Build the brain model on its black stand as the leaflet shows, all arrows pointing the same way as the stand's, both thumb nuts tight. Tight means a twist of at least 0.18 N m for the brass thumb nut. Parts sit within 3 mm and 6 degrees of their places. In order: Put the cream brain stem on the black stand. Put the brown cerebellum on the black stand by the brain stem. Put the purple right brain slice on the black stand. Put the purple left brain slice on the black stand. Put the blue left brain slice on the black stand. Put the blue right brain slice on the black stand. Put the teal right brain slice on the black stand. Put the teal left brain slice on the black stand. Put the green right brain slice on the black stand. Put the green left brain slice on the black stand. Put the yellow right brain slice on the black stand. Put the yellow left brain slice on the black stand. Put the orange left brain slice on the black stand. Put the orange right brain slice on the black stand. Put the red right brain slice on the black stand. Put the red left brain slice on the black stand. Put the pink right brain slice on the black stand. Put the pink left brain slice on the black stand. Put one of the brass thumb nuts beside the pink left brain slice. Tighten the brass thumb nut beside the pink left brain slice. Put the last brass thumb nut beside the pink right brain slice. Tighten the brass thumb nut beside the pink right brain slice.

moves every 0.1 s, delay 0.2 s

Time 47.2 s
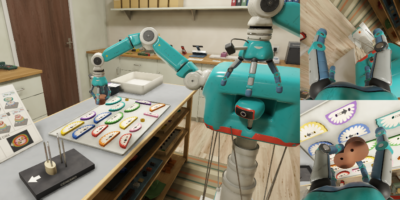C520 R434603532499600500600501505047t500472622i577500621m500532623r419500620e499523539 L571544397500600500411500545126t500573623i573500623m500427623r427500623e634521394

R511483445499476499500
R511484444499477499500
R511486444500478499500
R511489446500480500500e492505492
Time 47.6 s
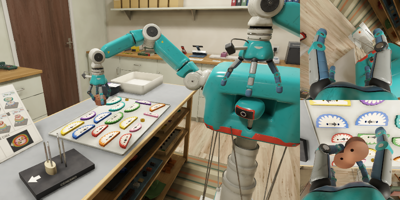C520 R439594507500600500591500541047t500472622i577500621m500532623r419500620e501520536 L571544397500600500411500545126t500573623i573500623m500427623r427500623e634521394

R510491447499482500500e490509490
R510493450499485500500e490508483
R509495453499488500500e494501475
R507497462499491499500e499495474
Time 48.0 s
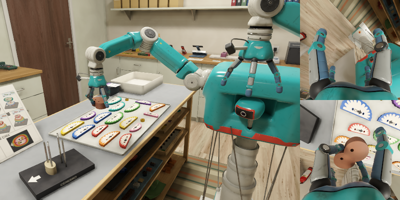C520 R443589484500600501576500565047t500472622i577500621m500532623r419500620e496524532 L571544397500600500411500545126t500573623i573500623m500427623r427500623e634521394

R505498474499494499500
R502499486
hold
hold
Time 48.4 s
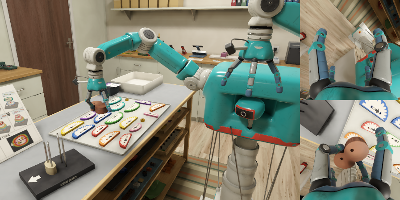C520 R445588470501600500568499573047t500472622i577500621m500532623r419500620e493524522 L571544397500600500411500545126t500573623i573500623m500427623r427500623e634521394

hold
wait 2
R499500500
R500500500
hold
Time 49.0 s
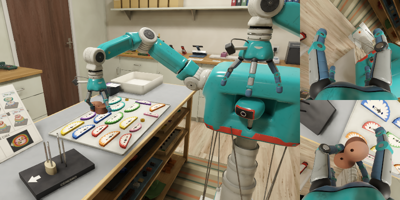C520 R445588470500600500568500573047t500472622i577500621m500532623r419500620e493524521 L571544397500600500411500545126t500573623i573500623m500427623r427500623e634521394

R499499500
hold
hold
B502500500
B511500500
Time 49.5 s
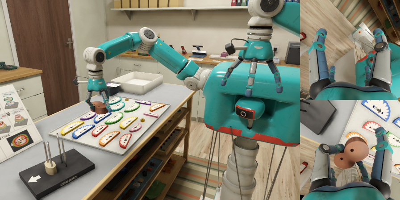C520 R445588469500600500568500573047t500472622i577500621m500532623r419500620e493524521 L571544397500600500411500545126t500573623i573500623m500427623r427500623e634521394

B525500500
B538500500
B549500500
B555500500
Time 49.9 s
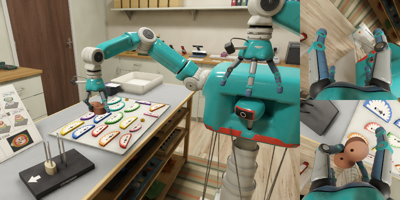C520 R443588465500600499568500573047t500472622i577500621m500532623r419500620e491524516 L569544393500600499411500545126t500573623i573500623m500427623r427500623e632521389

B557500500
B555500500
B549500500
B538500500
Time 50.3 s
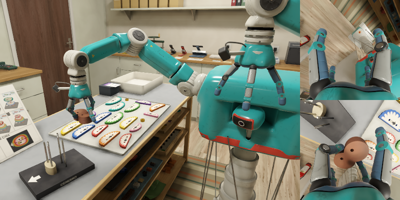C520 R433588444500600500568500573047t500472622i577500621m500532623r419500620e481524496 L558544371500600500411500545126t500573623i573500623m500427623r427500623e621521369

B524500500
hold
hold
hold
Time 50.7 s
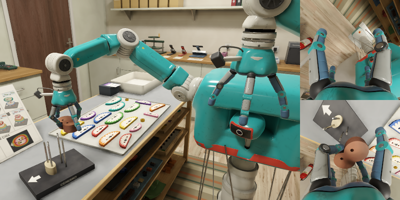C520 R425588429501600500568500573047t500472622i577500621m500532623r419500620e473524482 L550544356500600500411500545126t500573623i573500623m500427623r427500623e614521355

hold
hold
hold
B500500500
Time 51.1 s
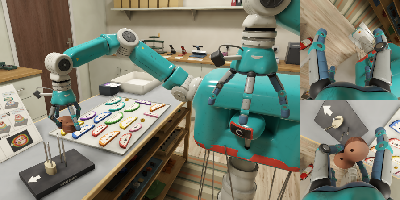C520 R425588429500600500568500573047t500472622i577500621m500532623r419500620e473524481 L550544356500600500411500545126t500573623i573500623m500427623r427500623e614521354

hold
hold
hold
hold
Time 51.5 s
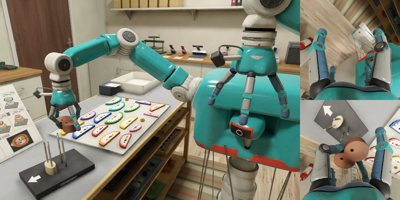C520 R425588429500600500568500573047t500472622i577500621m500532623r419500620e473524481 L550544356500600500411500545126t500573623i573500623m500427623r427500623e614521354

hold
hold
hold
R491503496
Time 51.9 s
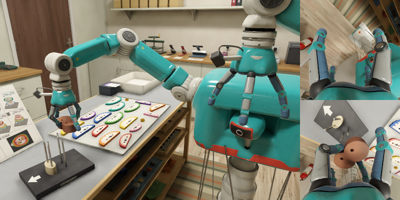C520 R425588429500600500568500573047t500472622i577500621m500532623r419500620e473524481 L550544357500600500411500545126t500573623i573500623m500427623r427500623e614521354

R485506491
R486509491
R492509495
R496509499
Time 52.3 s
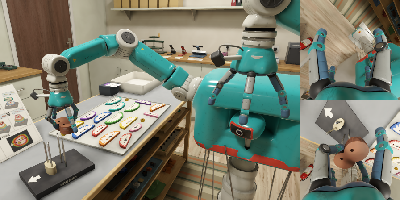C520 R422589428501600500568500573047t500472622i577500621m500532623r419500620e472524476 L550544357500600500411500545126t500573623i573500623m500427623r427500623e614521354

R498509500
R498509500
R498509500
R499509501
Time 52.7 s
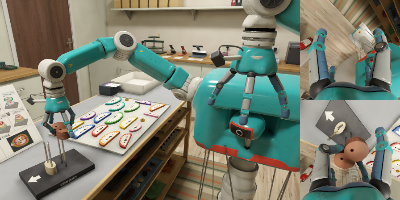C520 R420593426500600500568500573047t500472622i577500621m500532623r419500620e471526473 L550544357500600500411500545126t500573623i573500623m500427623r427500623e614521354

R499509501
hold
hold
R499500500
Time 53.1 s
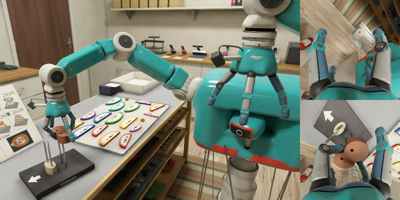C520 R420597426500600500568500573047t500472622i577500621m500532623r419500620e471527473 L550544357500600500411500545126t500573623i573500623m500427623r427500623e614521354

hold
R499501500
R498508501
R498516501
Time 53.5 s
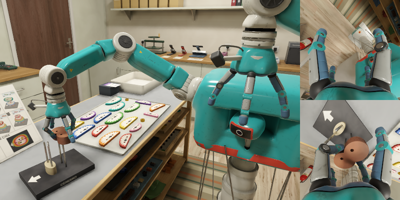C520 R420598426500600500568500573047t500472622i577500621m500532623r419500620e471527473 L550544357500600500411500545126t500573623i573500623m500427623r427500623e614521354

R499522500
R499525500
R499526500
R499525500
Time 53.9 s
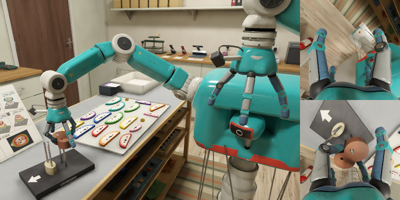C520 R420604426500600500568500573047t500472622i577500621m500532623r419500620e470529472 L550544357500600500411500545126t500573623i573500623m500427623r427500623e614521354

R499521500
R499516500t500526487i499500500m500461477r497500498
R499509500t500509497m500485495r499500499
Rt500499500i501500500m500501500r499500500
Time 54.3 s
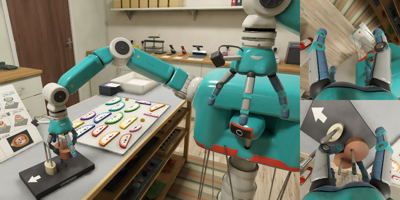C520 R420614426500600500568500573047t500472622i577500621m500532623r419500620e468532470 L550544357500600500411500545126t500573623i573500623m500427623r427500623e614521354

Rt500498500i501500500m500502500
Rt500497500m500503500
Rt500497500m500503500
Rt500496500i503500498r497500498
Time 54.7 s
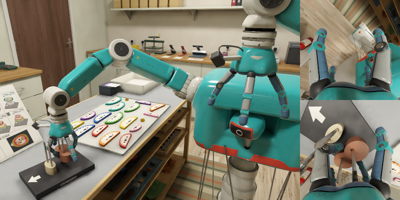C520 R420616426500600500568500573051t500470622i577500621m500534623r419500620e468532469 L550544357500600500411500545126t500573623i573500623m500427623r427500623e614521354

Rt500496500i511500494r492500494
Rt500497501i514500491r489500492
Rt500498501i514500491r489500492
Ri509500493r492500494
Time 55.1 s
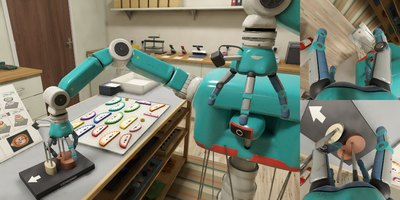C520 R420616426500600500568500573058t500466622i580500620m500537623r416500618e468532469 L550544357500600500411500545126t500573623i573500623m500427623r427500623e614521354

Rt500499500i507500494r495500496
hold
hold
Ri503500497r499500499
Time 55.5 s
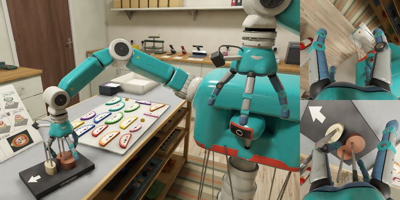C520 R420616426500600500568500573060t500464623i593500611m500537623r406500610e468532469 L550544357500600500411500545126t500573623i573500623m500427623r427500623e614521354

hold
R498501500
Rr499500499
hold
Rr498500498
hold
R498494500
R498484500
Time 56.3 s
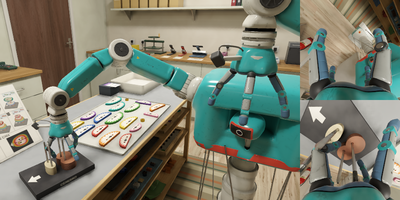C520 R420616426500600500568500573060t500463623i594500611m500537623r405500610e468533469 L550544357500600500411500545126t500573623i573500623m500427623r427500623e614521354

R499472501
R499462501
R499458502t500502500i502500498m500496500r499500499
R498458504500501500500t500508498i501500499m500488497r501500500
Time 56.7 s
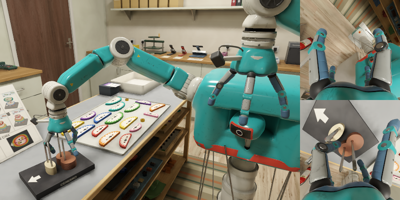C520 R420610426500600500568500573061t500463623i594500611m500537623r405500610e469530471 L550544356500600500411500545126t500573623i573500623m500427623r427500623e614521354

R497466514500503500500t500504499i502500498m500495499r499500499
R495480529500506500500t500499500i503500497m500502500r497500497
R494492539500507499500r498500498e498507541
R494499540500508499500t500497501r498500498e499508539
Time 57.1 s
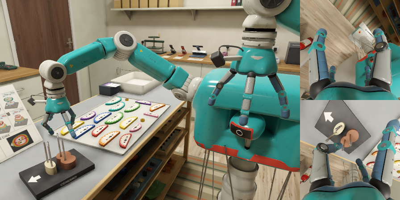C520 R419592429500600499570501572048t500468622i593500611m500530622r408500612e471526476 L551544356500600500411500545126t500573623i573500623m500427623r427500623e614521354

R494503537501509500500r498500498e506497527
R495503536501509500500r498500498e513486517
R495504540500511500500r496500496e517480512
R493508550500515500500e520478511
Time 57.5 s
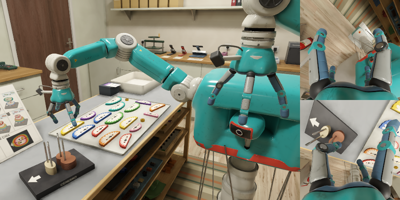C520 R418591445500600500577500563057t500465623i593500611m500535623r408500612e472528491 L550544357500600500411500545126t500573623i573500623m500427623r427500623e614521354

R492512559500518500500e520479510
R492515562500520500500
R493517561500521500500
R493518561501522500500
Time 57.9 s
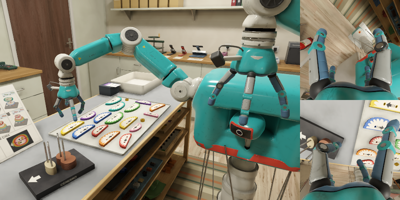C520 R417595465500600499589500546058t500465623i593500611m500535623r408500612e478522496 L551544357500600500411500545126t500573623i573500623m500427623r427500623e614521354

R492519561501522500500
R492520560500522500500
R493521559500521500500
R493521559501520500500
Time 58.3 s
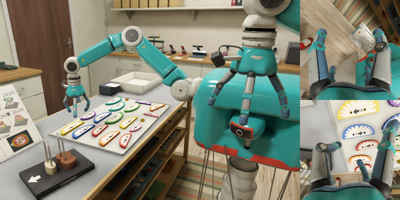C520 R416603491500600500599500515058t500465623i593500611m500535623r408500612e480522500 L551544357500600500411500545126t500573623i573500623m500427623r427500623e614521354

R493521560501520500500
R493521560500518501500
R493521558500516501500
R493519553500513500500
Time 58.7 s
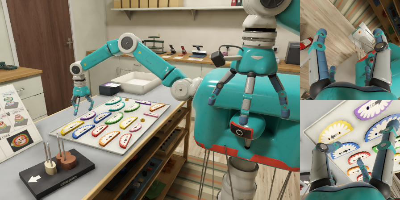C520 R414612516501600500599499483058t500465623i593500611m500535623r408500612e476529503 L551544357500600500411500545126t500573623i573500623m500427623r427500623e614521354

R494517546501510500500
R495512534501506500500
R496507523500504500500
R497504512
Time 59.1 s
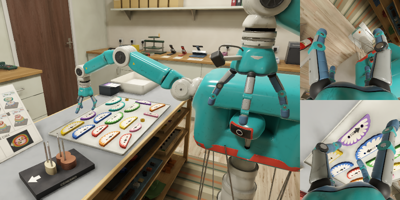C520 R413620538500600500593500464058t500465623i593500611m500535623r408500612e470542506 L550544357500600500411500545126t500573623i573500623m500427623r427500623e614521354

hold
hold
hold
hold
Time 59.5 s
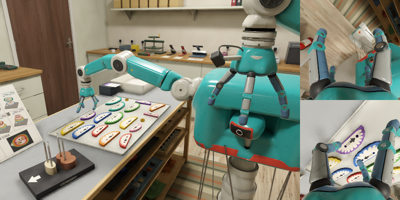C520 R413622543500600500592500461058t500465623i593500611m500535623r408500612e468548506 L551544357500600500411500545126t500573623i573500623m500427623r427500623e614521354

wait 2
R497501504
R497501505
hold
R498501504
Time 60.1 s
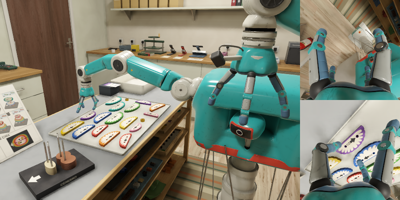C520 R413622543500600500592500461058t500465623i593500611m500535623r408500612e468548506 L551544357500600500411500545126t500573623i573500623m500427623r427500623e614521354

hold
hold
R498507503500501500500
R498516504500502500500
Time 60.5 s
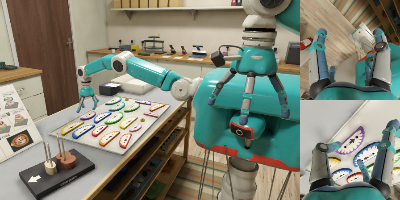C520 R413622544500600500592500461058t500465623i593500611m500535623r408500612e468548506 L551544357500600500411500545126t500573623i573500623m500427623r427500623e614521354

R498522505500502500500
R498525506
R498523505500501500500
R497519503
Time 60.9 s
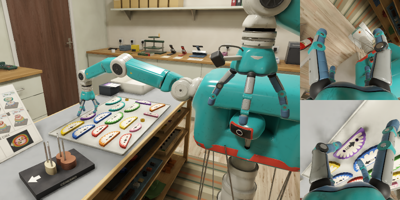C520 R413629544500600500591500459058t500465623i593500611m500535623r408500612e467551506 L550544357500600500411500545126t500573623i573500623m500427623r427500623e614521354

R497512502
R497506502
Rm500500501
Ri503500497
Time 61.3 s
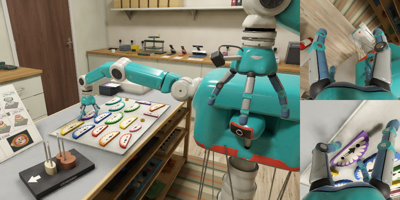C520 R413635545500600500591500458057t500465623i593500611m500535622r408500612e466556506 L551544357500600500411500545126t500573623i573500623m500427623r427500623e614521354

Rt500509500m500492501
Rt500505499m500494499
Rt500517495i501500499m500476492r498500498
Rt500528486i499500501m500460477r501500500
Rt500533480i496500503m500456468r503500502
